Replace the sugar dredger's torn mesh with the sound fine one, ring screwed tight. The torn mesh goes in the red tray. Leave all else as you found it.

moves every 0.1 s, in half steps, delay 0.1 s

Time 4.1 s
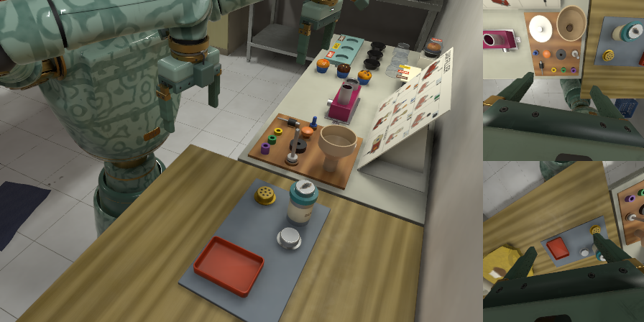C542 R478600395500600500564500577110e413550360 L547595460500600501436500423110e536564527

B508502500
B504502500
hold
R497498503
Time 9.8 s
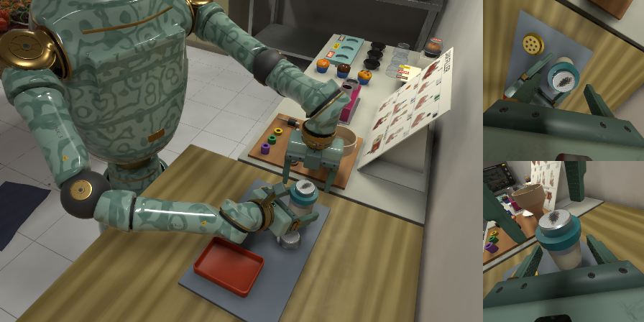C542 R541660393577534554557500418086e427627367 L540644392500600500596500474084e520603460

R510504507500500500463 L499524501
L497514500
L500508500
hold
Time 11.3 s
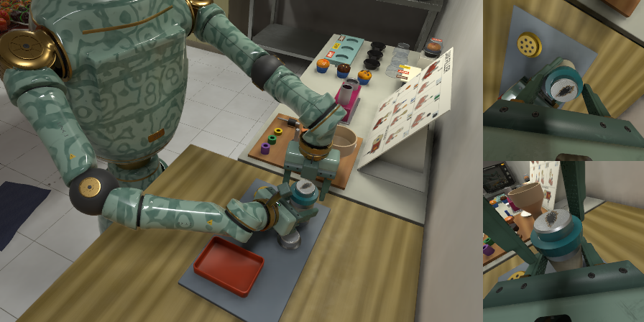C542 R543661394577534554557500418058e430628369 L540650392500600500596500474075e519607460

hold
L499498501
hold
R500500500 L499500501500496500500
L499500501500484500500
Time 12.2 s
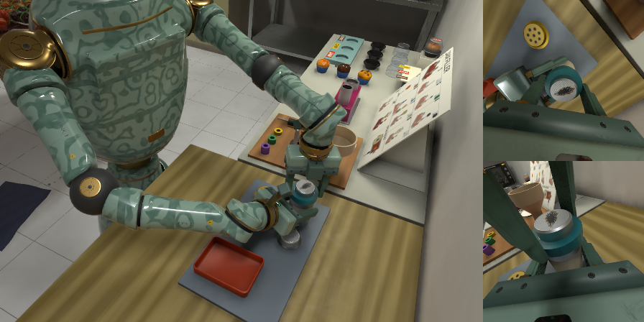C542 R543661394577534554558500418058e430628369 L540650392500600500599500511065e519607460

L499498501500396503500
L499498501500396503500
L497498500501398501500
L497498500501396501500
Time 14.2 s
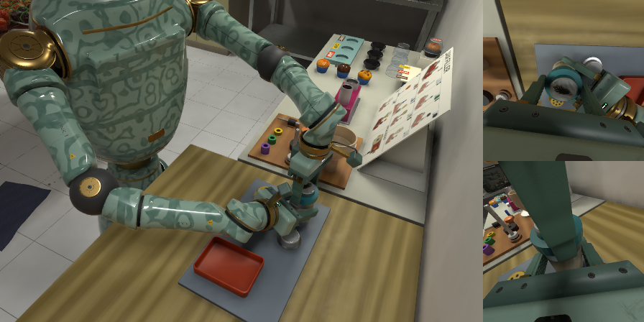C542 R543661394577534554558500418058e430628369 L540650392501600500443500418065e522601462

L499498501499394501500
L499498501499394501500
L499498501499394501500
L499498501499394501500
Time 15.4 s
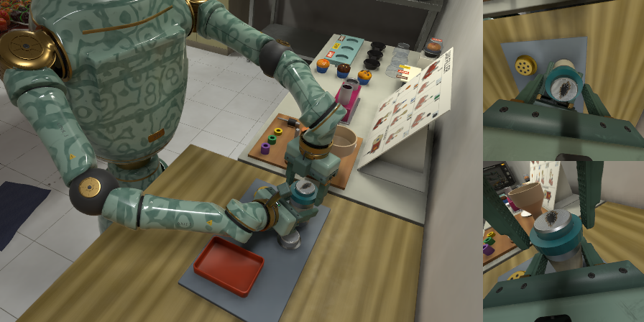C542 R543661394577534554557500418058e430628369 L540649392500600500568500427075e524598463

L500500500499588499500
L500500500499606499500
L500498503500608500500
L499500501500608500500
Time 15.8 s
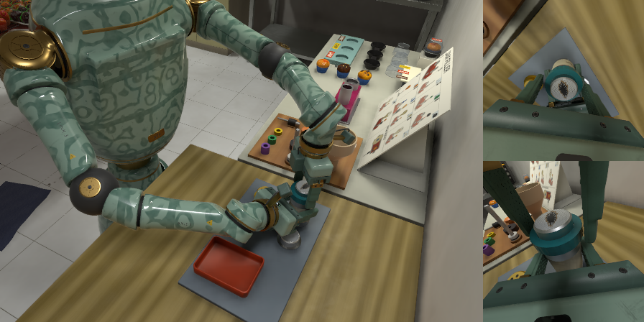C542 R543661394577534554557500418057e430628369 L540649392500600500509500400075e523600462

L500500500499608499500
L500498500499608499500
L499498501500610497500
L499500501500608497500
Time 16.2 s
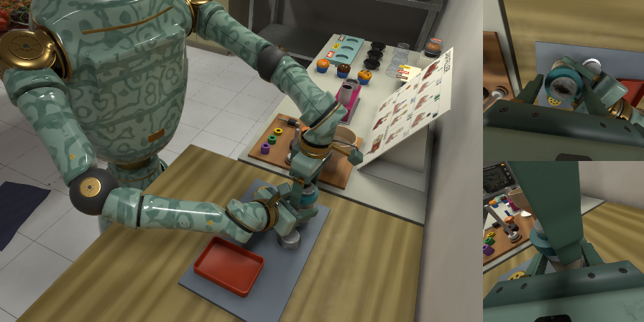C542 R543661394577534554557500418057e430628369 L540649392500600500432500427075e522602462

L500500500500608500500
L500498500500608500500
L499498501499608499500
L499500501499610499500
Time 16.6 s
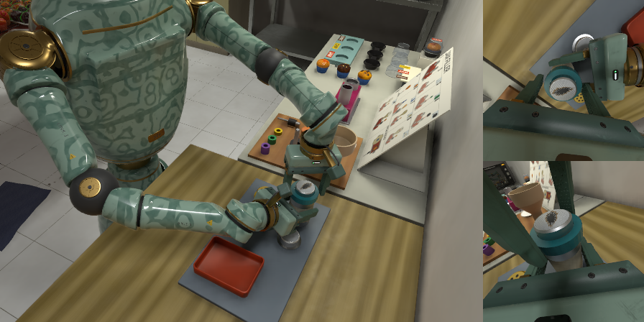C542 R543661394577534554557500418057e430628369 L540649392499600500400499501075e521603461

L501500501500608497500
L500498500500606497500
L499498501499608499500e501500499
L499500501500608500500
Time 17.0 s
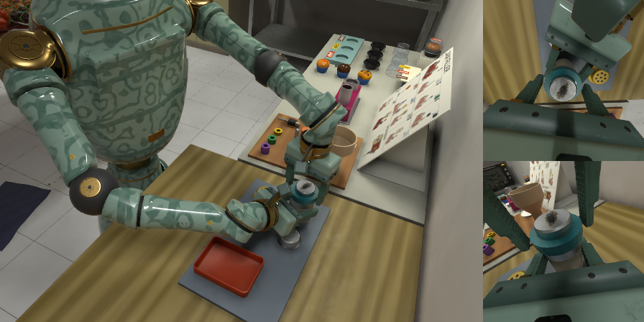C542 R543661394577534554557500418057e430628369 L540650392500600500433500574075e521605461

L500498500499610499500
L499498499499608499500
L499500501499608499500
L499500501499608499500
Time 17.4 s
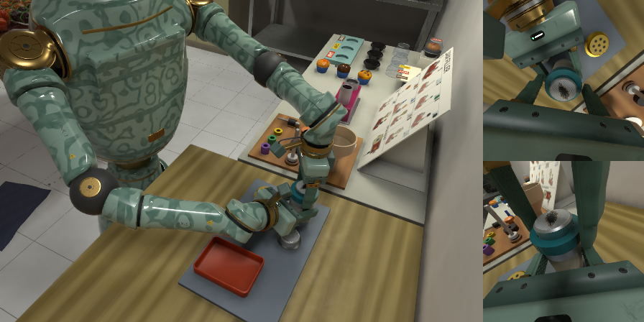C542 R543661394577534554557500418057e430628369 L540649392500600500510500599075e520605461

L500498500500608497500
L500498500500610497500
L499500501500610500500
L499500501500608500500
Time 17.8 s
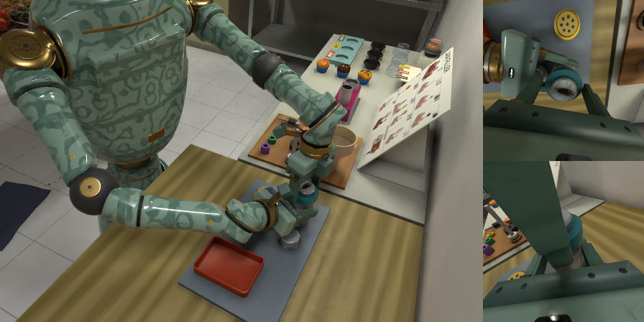C542 R543661394577534554557500418057e430628369 L540649392500600500580500559075e519606460

L500498500499608499500
L500498500499610499500
L499500501499602499482
L499500501500564500500
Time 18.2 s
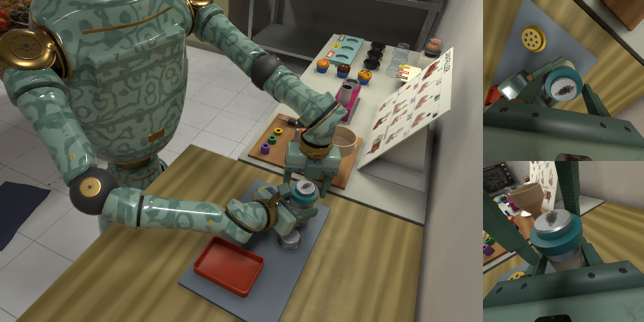C542 R543661394577534554557500418057e430628369 L540649392500600500598500481075e519607460

L500498500500518500500
L497498500500462500500
L497498500500418500500
L499498501501400501500
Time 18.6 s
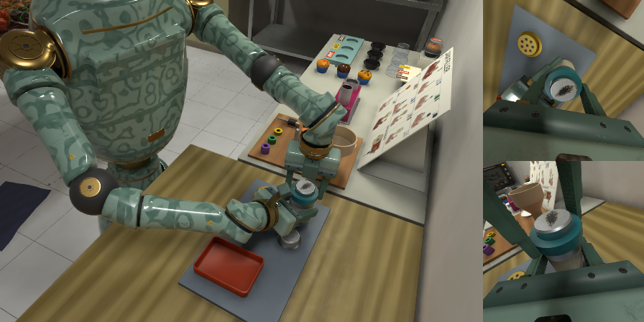C542 R543661394577534554557500418058e430628369 L540650392500600500599500484065e519607460

L499498501500396503490
L499498501500396503500
L497498500501398501500e504490504
L497498500501398501500
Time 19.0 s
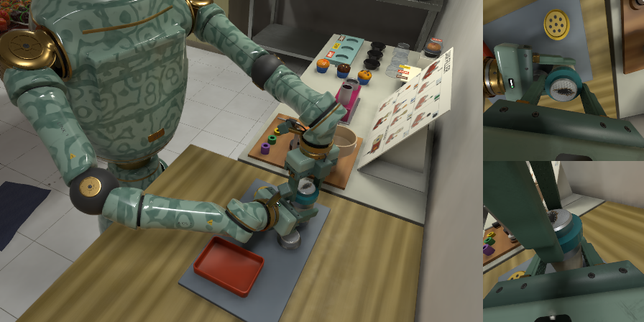C542 R543661394577535554557501418058e430627369 L540649392500600500581500558065e519607460

L499498501500398503500
L499498501500398503500
L499498501500396503500
L499498501500396503500
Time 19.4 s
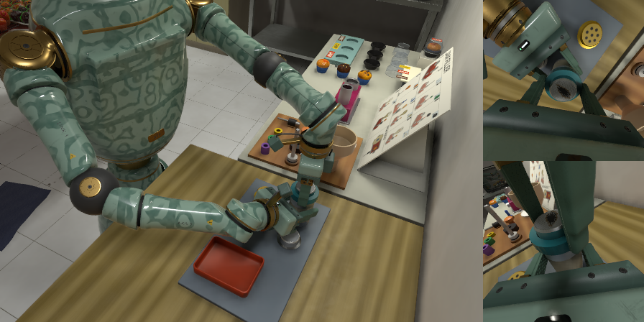C542 R543661394577534554557500418058e430627369 L540649392501600500516500599065e520605461

L499498501500398503500
L497498500500398503500
L497498500500398503500
L497498500499398501500
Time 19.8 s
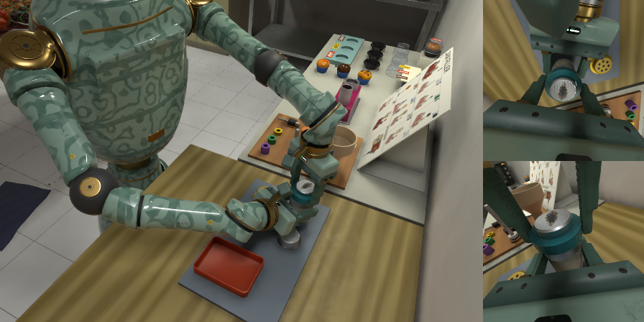C542 R543661394577534554557500418057e430628369 L540649392500600500441500581065e521604461

L499498501499398501500
L499498501500398503500
L499498501500398503500
L497498500500398500500
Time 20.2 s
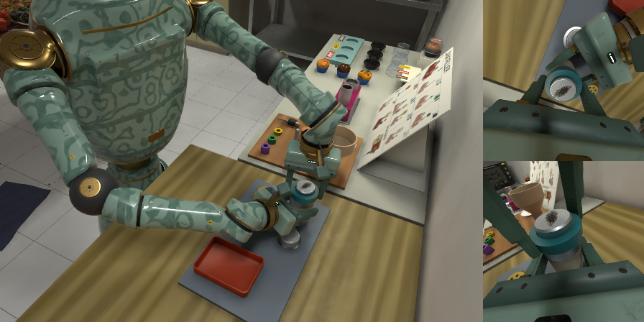C542 R543661394577534554558500418057e430628369 L540649392500600500401500516065e521603461

L497498500500398500500
L499498501499398501500
L499498501499398501500
L499498501499396501500
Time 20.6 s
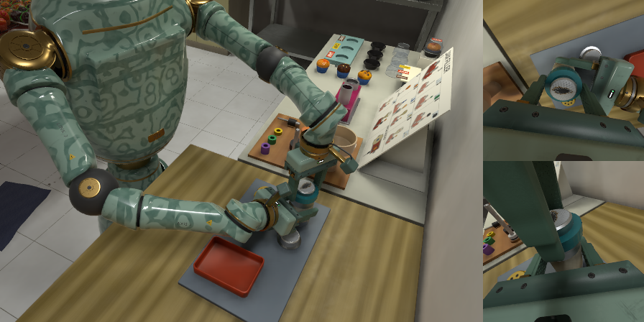C542 R543661394577534554558499418058e430628369 L540649392500600500419500442065e522602462

L497498500500398500500
L497498500500398500500
L497498500500398500500
L499498501499400501500
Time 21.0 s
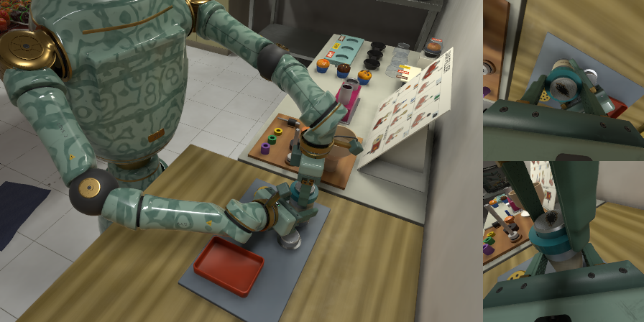C542 R543661394577534554558500418058e430628369 L540649392500600500485500401065e522600462

L499498501499398501500
L497498500500398500500
L497498500500404500500
L497494500500442500500
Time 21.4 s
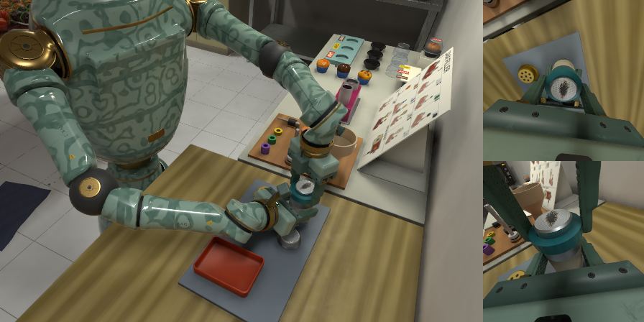C542 R543661394577534554557500418057e430628369 L540649392500600500558500418065e523599462

L499490501500480500500
hold
L497492500
hold
hold
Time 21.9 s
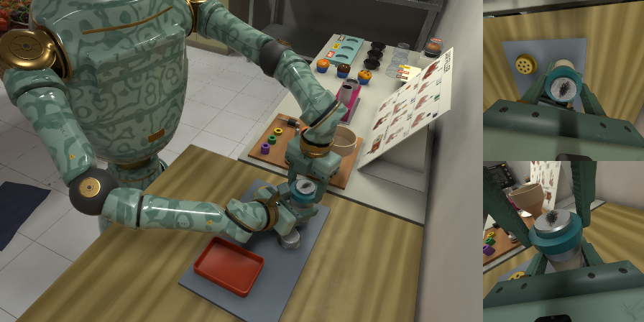C542 R543661394577534554558500418057e430628369 L540649392500600500571500430065e523598462

L497496500
L497500500499502501510
L497500500
L499498501500512500500
L500500503500550500500e501498501
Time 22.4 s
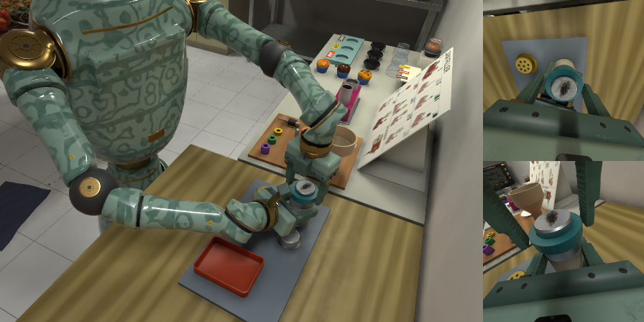C542 R543661394577534554557500418057e430628369 L540649392500600500571500430075e523598463

L500500503499588499500
L500498500499604499500
L500500500500608497500
L500500500500608497500
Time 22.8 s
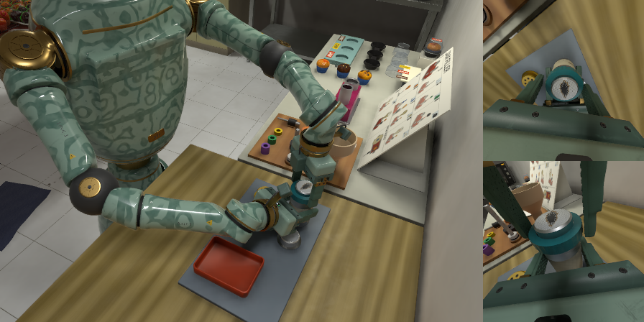C542 R543661394577534554557500418057e430628369 L540649392500600499522500403075e524599463

L499500501500606500500
L499498501500606500500
L500498500499608499500
L500500500500606497500
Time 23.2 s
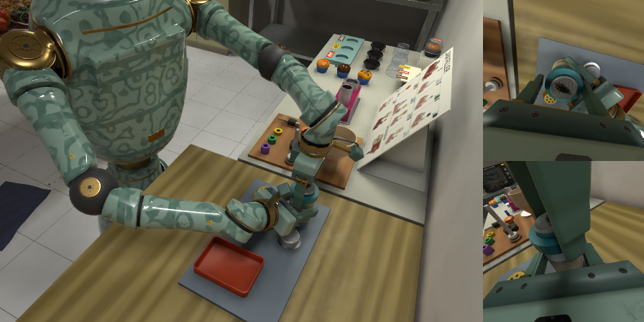C542 R543661394577534554557500418057e430628369 L540649392500600500443499418075e523601462

L499500501501608499500
L499498501500608500500
L499498501499606499500
L499498501499606499500
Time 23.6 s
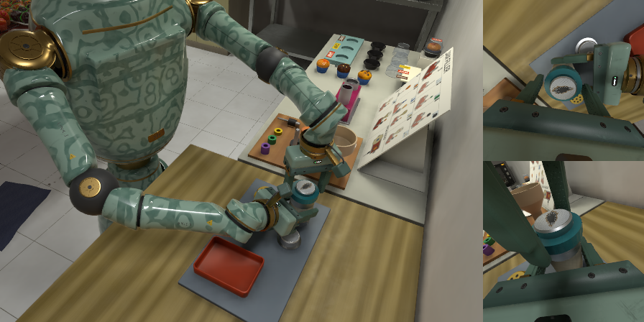C542 R543661394577534554557500418057e430628369 L540649392500600500401500486075e522602462

L500500500500600497482
L500500500500564500500
L499498501500516500500
L497498500500460500500
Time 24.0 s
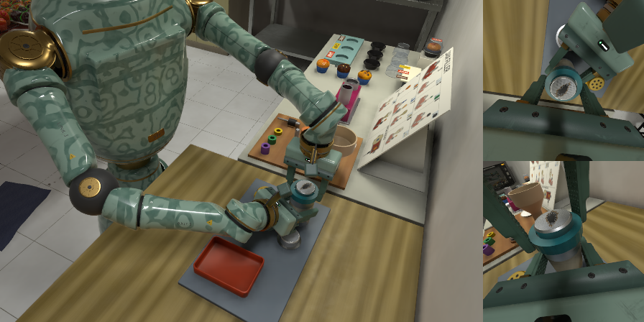C542 R543661394577534554557500418058e430628369 L540649392500600500414500551065e521604461

L497498500501414501500
L497498500500392503500
L497498500499390501500
L499498501500392503500
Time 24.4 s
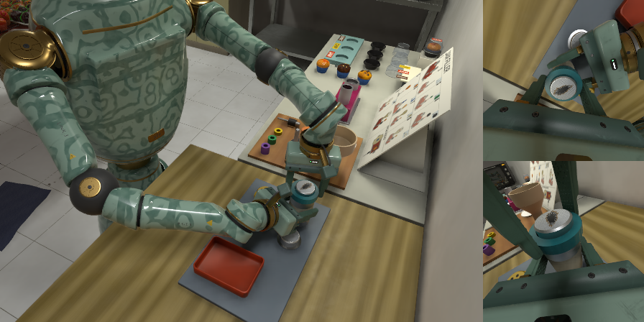C542 R543661394577534554558501418057e430628369 L540649392500600500400500500065e521603461

L499498501500392503500
L497498500500392503500
L499498501500392503500
L499498501500390500500
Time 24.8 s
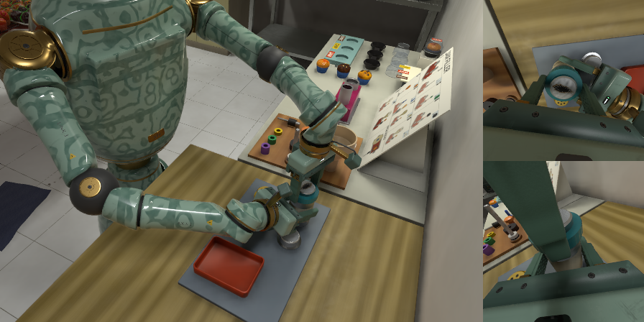C542 R543661394577534554557500418057e430628369 L540649392500600500432500426065e522601462

L499498501500392500500e507486501
L499498501501394501500
L499498501500392503500
L499500501499392501500
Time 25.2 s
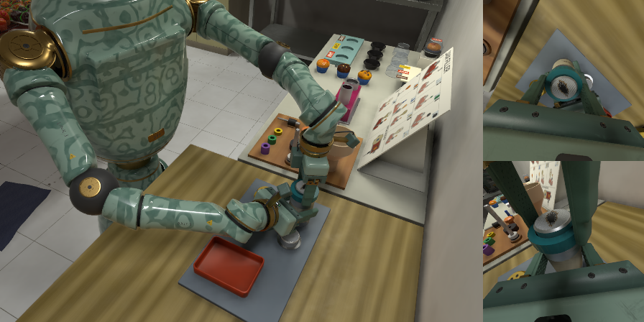C542 R543661394577534554557500418057e430628369 L540649392500600500510500400065e523599462

L499498501500400500500
L499494501501438501500
L499490501
L499494501500498500500
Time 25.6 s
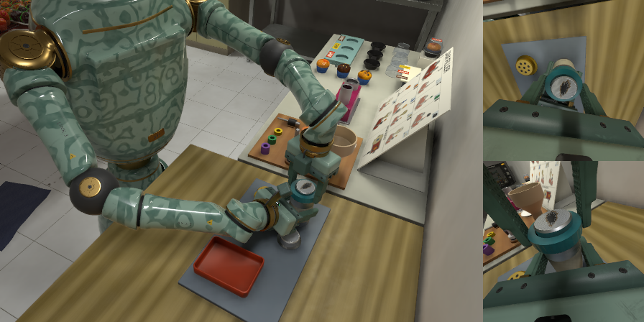C542 R543661394577534554557500418057e430628369 L540648392500600500570500429065e524597463

hold
hold
L500492500500508500500
L500484500500516500500
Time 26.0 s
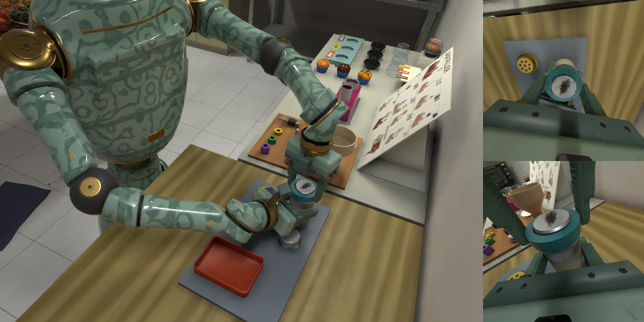C542 R543661394577534554557500418057e430628369 L540648392500600500571500429065e524597463

L499470501499528499500
R499498501500500500535 L500454503499540499500
L506440511500544500500
L511436525503540500500
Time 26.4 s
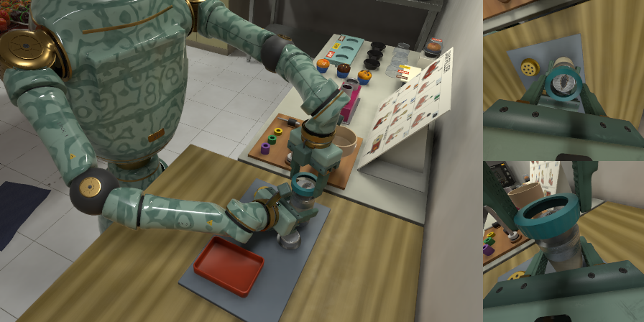C542 R543661394577534554557500418057e430628369 L540641392500600499555499416065e524594463

L527446549501528499500
R499498501499500501500 L541460572500514500500
R500494503493500507500 L554470593
R499488501486500517500 L559478603
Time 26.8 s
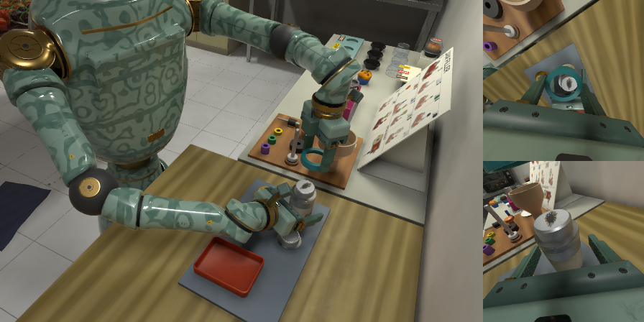C542 R543661394577535554557500418092e430627369 L546630402501600499535499406065e531590472

R496478501479500533500 L557482604501500501500
R493470501471500544500 L554482599
R493466499465500550500 L544486580
R491464494462500553500 L531490556
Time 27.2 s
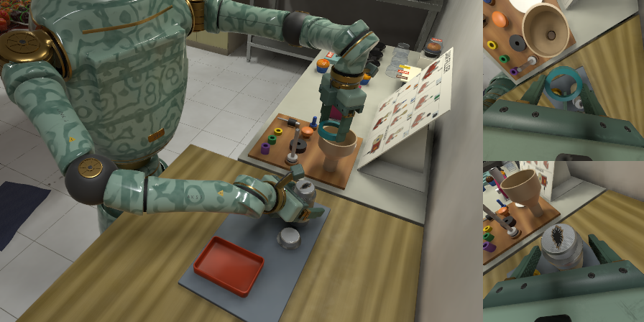C542 R543656394566558547557500418092e435611364 L559625424500600500534500406065e541588492

R490464493462500553500 L516494527
R490462493465500550500 L504498507
R491466494473500541500 L499500501
R493474499480500528500
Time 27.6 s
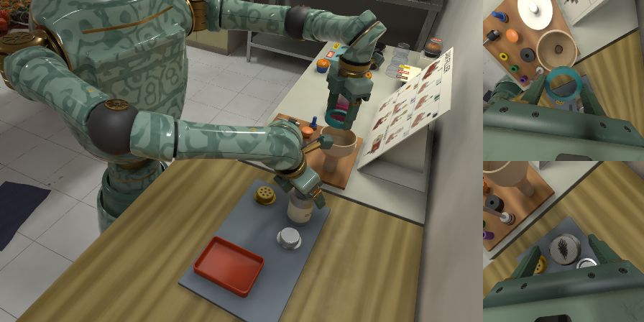C542 R541648392538589526557499418092e449587372 L563624432500600500534500406065e542587498

R496486501490500516500
hold
hold
hold
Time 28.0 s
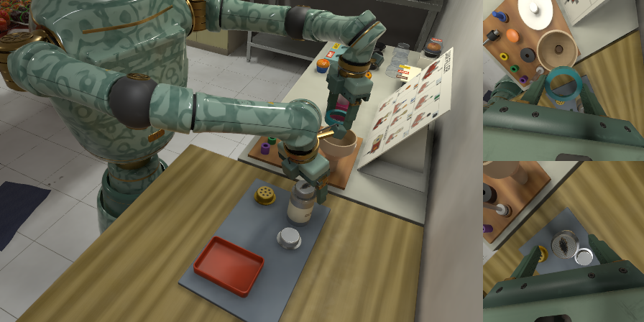C542 R540645392525595518557500418092e455583381 L563624432500600500534500406065e542587498

hold
R499502501500498500466
R497504500
R497506500
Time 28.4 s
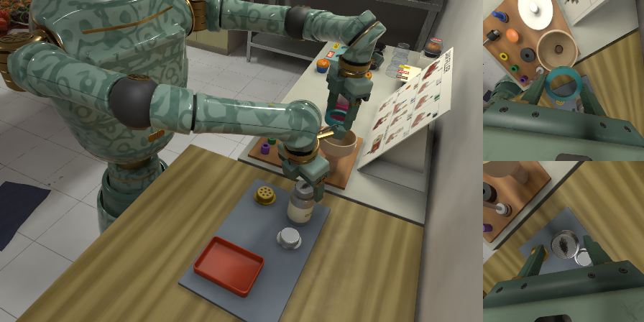C542 R540645392525595518557500418061e455583381 L563624432500600500535500406065e542587498

R499504499499500499484
R499502499
R497500500500500500496
R500498500
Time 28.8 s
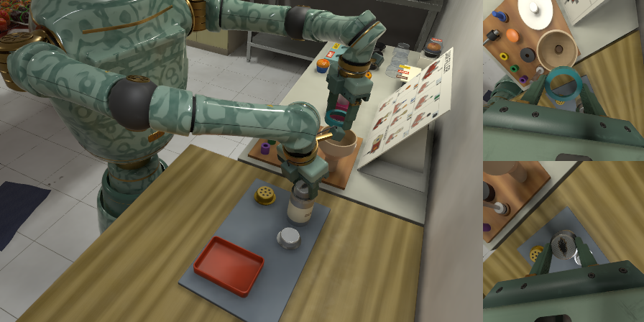C542 R540646391525595517557500418045e454583380 L563624432500600500535500406065e542587498

R500496500
R499490501
R496484499
R490480493
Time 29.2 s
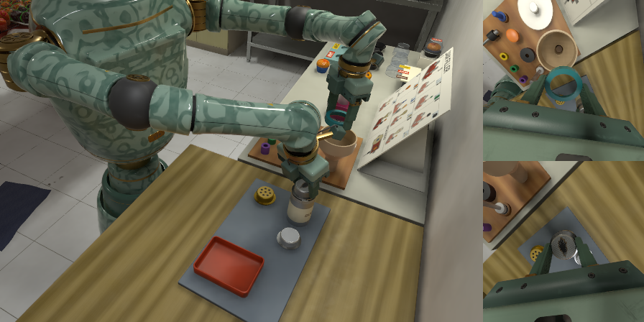C542 R540645391525595517558500418045e454583380 L563624432500600500535500406065e542587498

R479482485
R459492468
R440504449
R426516438
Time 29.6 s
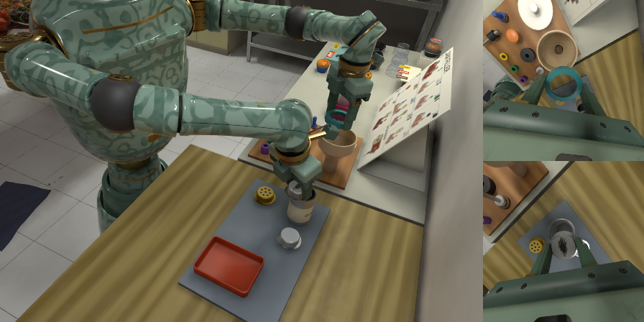C542 R534642386525595517557499418045e449580374 L563624432500600500535500406065e542587498

R418524433
R419526434
R423526435
R423528435501500501500
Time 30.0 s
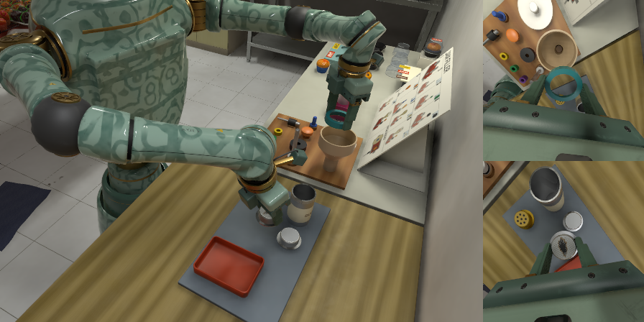C542 R516648371526595517557499418045e433580358 L563624432500600500535500406065e542587498

R425530437
R433534442
R443538452
R462534468
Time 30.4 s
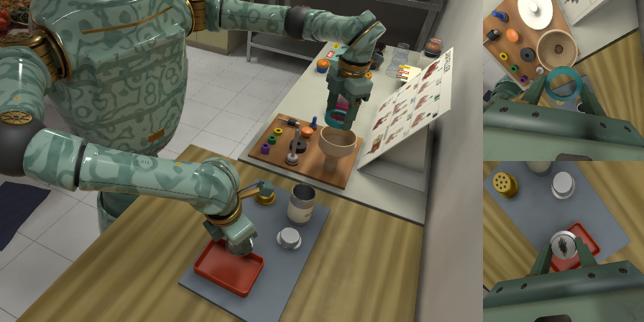C542 R501655358525595518558500418045e418583350 L563624432500600500535500406065e542587498

R483524486
R493512496
R497504500
hold
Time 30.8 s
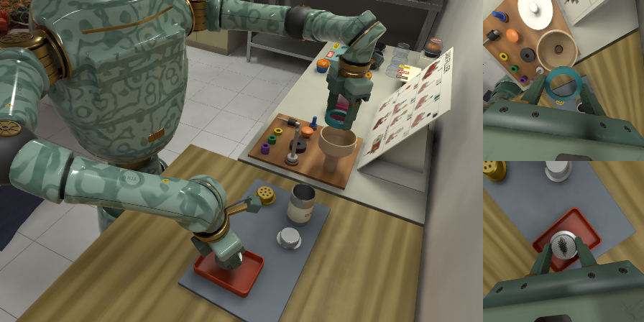C542 R497660354525595518558500418045e414586348 L563624432500600500535500406065e542587498

hold
R501504501
R501510501
R500520500
R500528500499502499500
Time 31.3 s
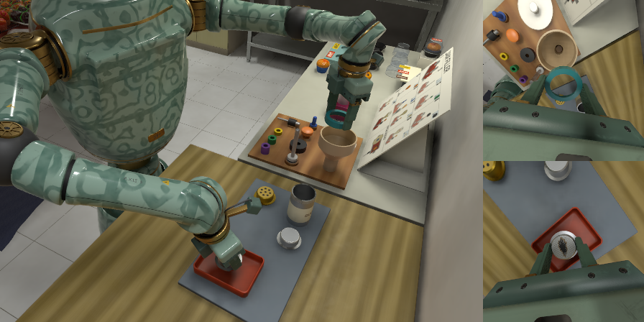C542 R497661355525595518558501418045e414586348 L563624432500600500535500406065e542587498

R501526501
R501520501
R500512500
R499506501500500500511
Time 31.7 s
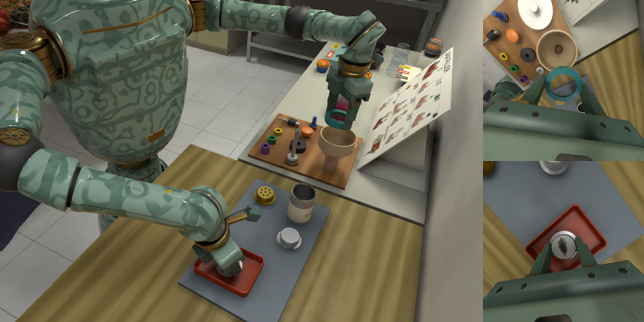C542 R497667354525595517557500418045e415590348 L563624432500600500535500406065e542587498

hold
hold
R500498500
hold
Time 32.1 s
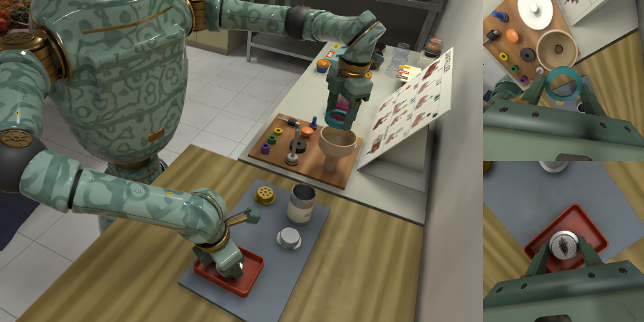C542 R497668355525595517557500418056e415590348 L563624432500600500535500406065e542587498

hold
R504488504
R513476510
R535468521
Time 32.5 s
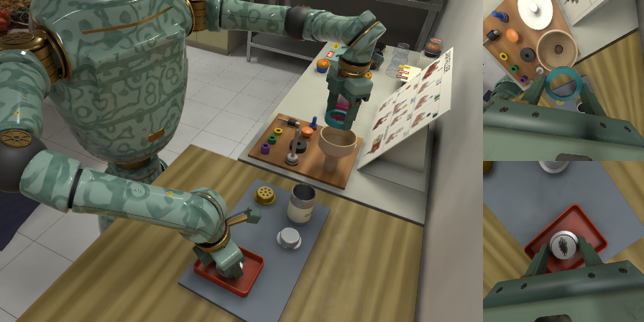C542 R498667355525595517557500418056e416590348 L563624432500600500535500406065e542587498

R560470534
R581480543
R594492550
R598498555
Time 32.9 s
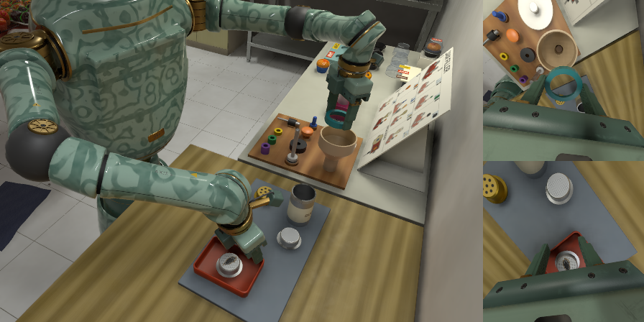C542 R510661361525595518557500418056e427588354 L563624432500600500535500406065e542587498

R592498552500500500504
R568502539
R544504527
R520504511
